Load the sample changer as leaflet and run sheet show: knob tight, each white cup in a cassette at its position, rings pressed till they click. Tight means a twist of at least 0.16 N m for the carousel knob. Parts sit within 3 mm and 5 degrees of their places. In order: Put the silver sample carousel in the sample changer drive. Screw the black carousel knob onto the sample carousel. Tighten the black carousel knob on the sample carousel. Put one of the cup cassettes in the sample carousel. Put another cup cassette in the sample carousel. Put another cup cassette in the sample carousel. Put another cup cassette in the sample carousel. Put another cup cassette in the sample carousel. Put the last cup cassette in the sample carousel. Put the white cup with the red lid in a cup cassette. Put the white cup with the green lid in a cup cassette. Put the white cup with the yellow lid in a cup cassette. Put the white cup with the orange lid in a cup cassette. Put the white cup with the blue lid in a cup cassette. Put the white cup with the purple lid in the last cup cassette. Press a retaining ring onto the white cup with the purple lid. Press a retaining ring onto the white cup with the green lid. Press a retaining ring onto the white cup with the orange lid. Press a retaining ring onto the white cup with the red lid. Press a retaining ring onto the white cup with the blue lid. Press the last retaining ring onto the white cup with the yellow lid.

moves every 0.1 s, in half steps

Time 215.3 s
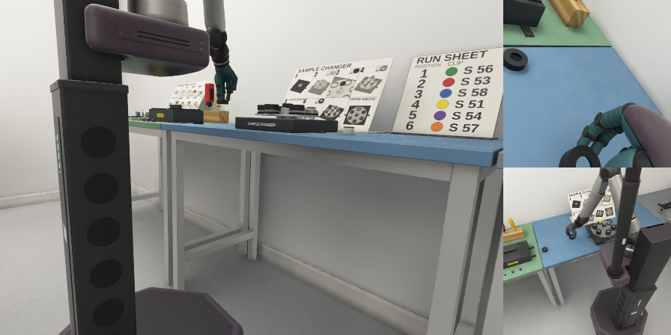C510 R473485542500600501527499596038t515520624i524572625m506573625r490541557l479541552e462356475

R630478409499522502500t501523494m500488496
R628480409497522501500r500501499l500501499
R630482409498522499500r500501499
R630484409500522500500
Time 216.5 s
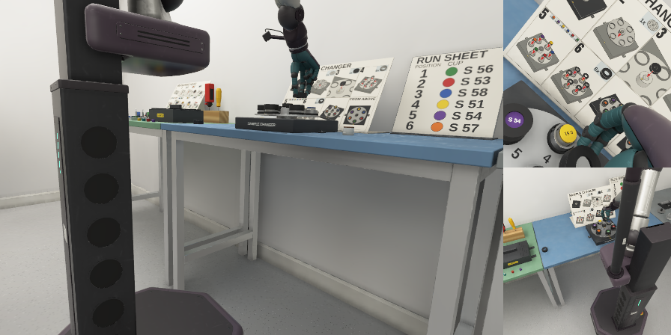C510 R541480497500600500561500579037t515520624i524572625m506573625r490543556l478542551e494357432

R565514454
R538516472
R515512486
hold
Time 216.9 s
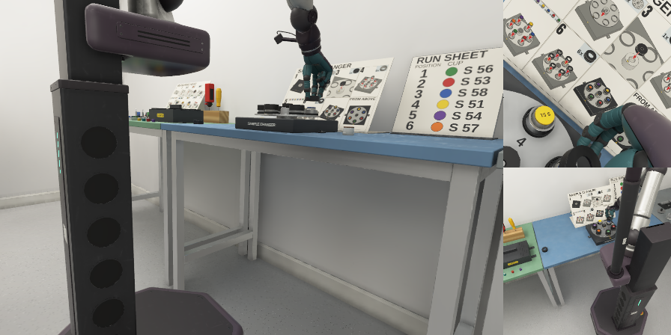C510 R548483492500600500563500578037t515520624i524572625m506573625r490543556l478542551e500362426

hold
R498500499
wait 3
R498498499
hold
R497498501
hold
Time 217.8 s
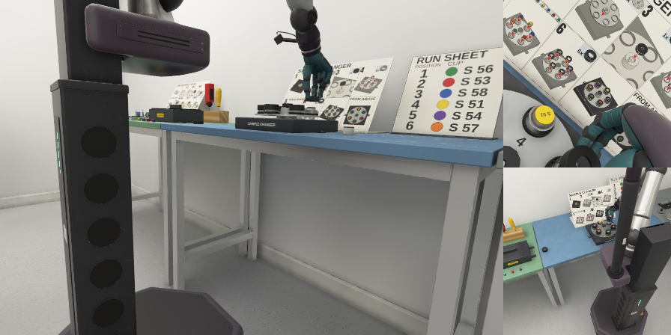C510 R548483492500600500563500578037t515520624i524572625m506573625r490543556l478542551e500362426

hold
hold
R499510497
R499520497
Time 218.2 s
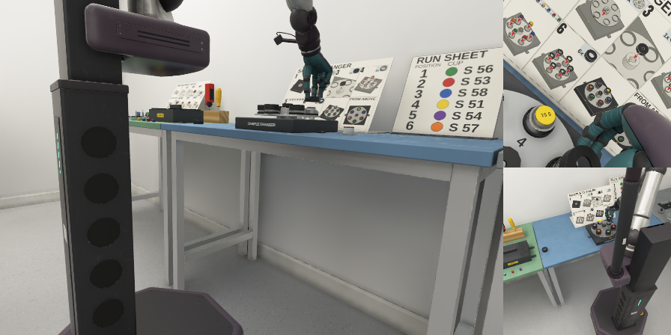C510 R548484492500600500563500578037t515520624i524572625m506573625r490543556l478542551e500362426

R499528497
R500526500
R500522500
R498520499
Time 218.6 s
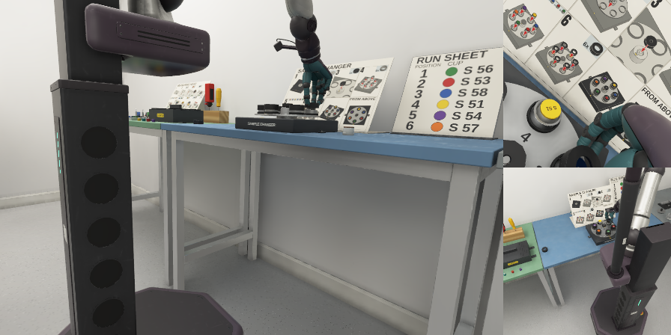C510 R548489492500600500563500578037t515520624i524572625m506573625r490543556l478542551e503365427

R498516499
R498514499
R498512499
R499512497
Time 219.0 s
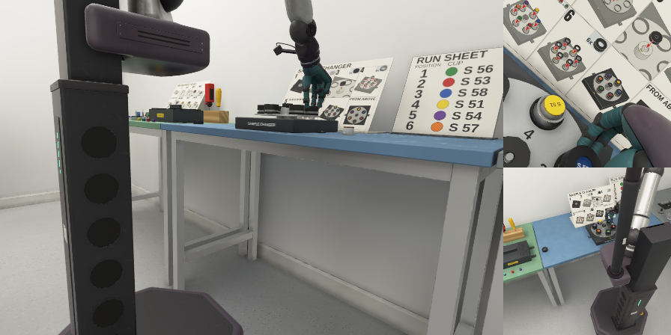C510 R548491492500600500563500578037t515520624i524572625m506573625r490543556l478542551e505366428

hold
hold
hold
R499502497t501513498i499493499m500493499
R499496497t500501500i500500501m500499500
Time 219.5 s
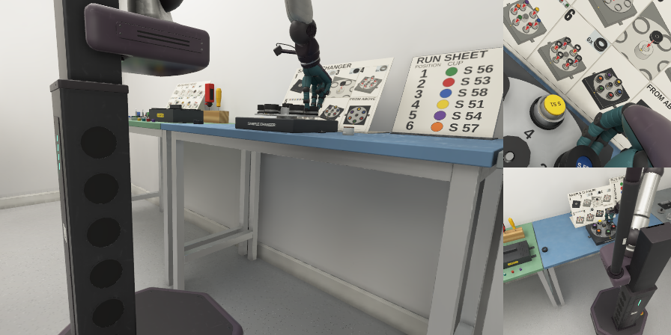C510 R548492492500600500563500578038t515519624i524572625m506573625r490543556l478542551e506367429

R499486497t500498500i500502500m500502500
R496472499t500496500i500504500m500504500
R487454508500500500500t500491499i500510499m500510499r500499502l500499501
R472442522500498500500t500489500i500512500m500512500r500498506l501497503
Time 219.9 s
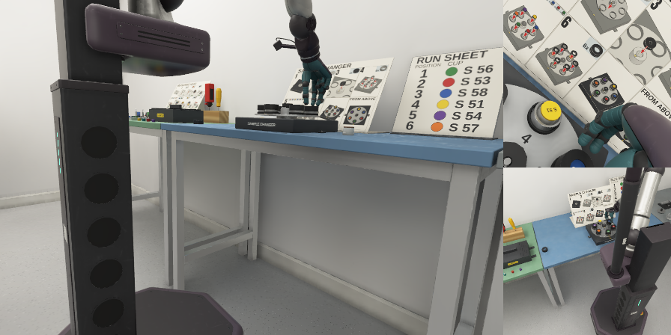C510 R548486493500600500563500578052t515512624i524580625m506580625r490542557l478541551e503364428

R445448547500494500500t500493500m500508500r500499505l500499504
R420460571500492500500i499504500r500499503l500499503
R400474590500488500500r500499505l500499505
R390486599500486500500r500499505
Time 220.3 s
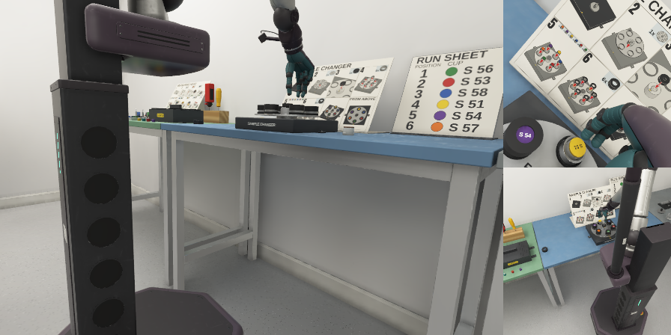C510 R534480505500600500558500581063t515507624i524586625m506586625r490540563l478539557e493357437

R385496602500484500500l501499504
R385502602500484500500
R385506602500484500500
R385510602500484500500
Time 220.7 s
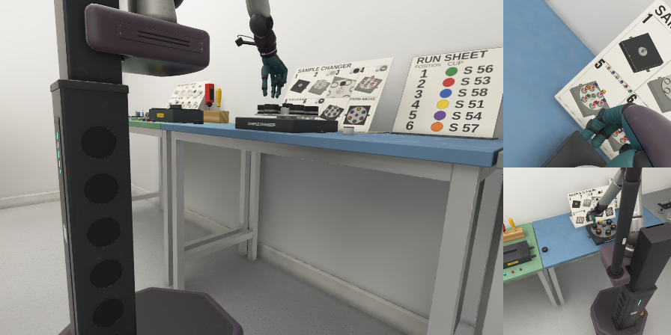C510 R513480524500600500550500586063t515507624i523586625m506586625r490540566l479539559e482354454

R385514602500482500500
R385516602500482500500
R387518602500482500500
R385520602500484500500
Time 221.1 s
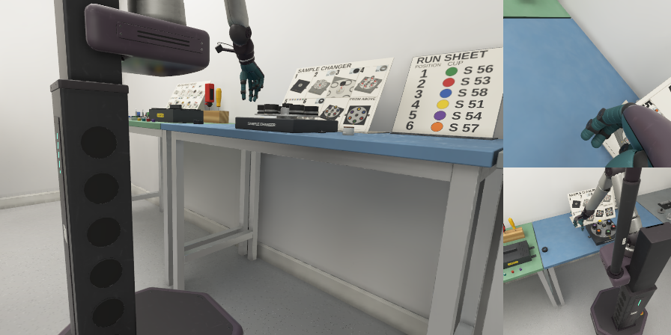C510 R493484542500600499541501591063t515507624i523586625m506586625r490540566l479539559e470356470

R386522600502484501500
R386522600502484501500
R388524601502484501500
R388524601500482500500
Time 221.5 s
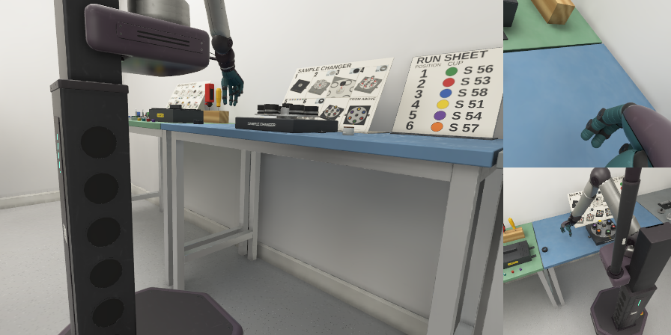C510 R473488560499600500532500595063t515507624i523586625m506586625r490540566l479539559e456362484

R388528601501482498500
R389528599503484499500
R389532597502484501500
R392532595502486501500
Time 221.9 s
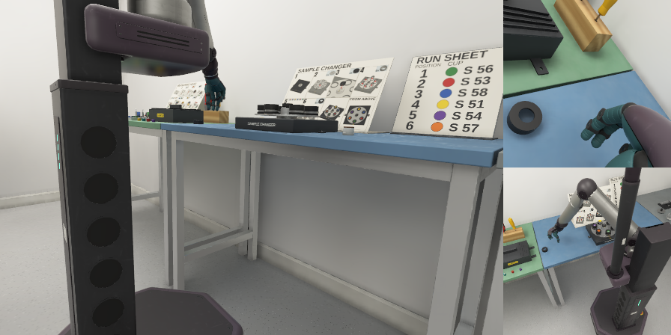C510 R453494578500600500522501598063t515507624i523586625m506586625r490540566l479539559e441371495

R404534585500488500500
R418532572500490500500
R439528552
R462522534
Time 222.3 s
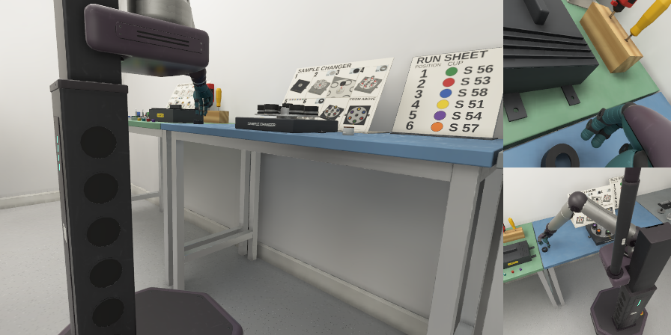C510 R439500590500600499516501599063t515507624i523586625m506586625r490540566l479539559e429383502

R481512515
R492504504503500499500
hold
hold
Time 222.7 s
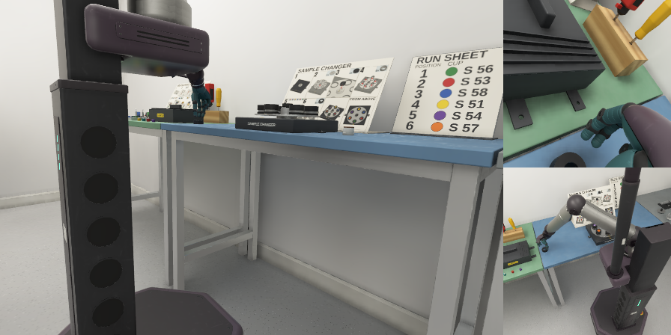C510 R437501592500600500516500599063t515507624i523586625m506586625r490540566l479539559e426386503

hold
hold
hold
R501498496
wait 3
R499510496
R499522497
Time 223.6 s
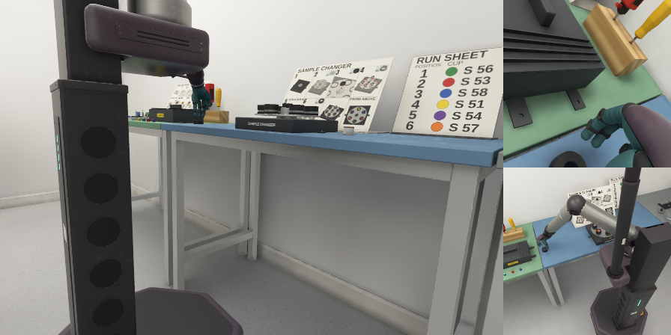C510 R437502592500600500516500599063t515507624i523586625m506586625r490540566l479539559e426386503

R499532497
R498532499
R499522497
hold
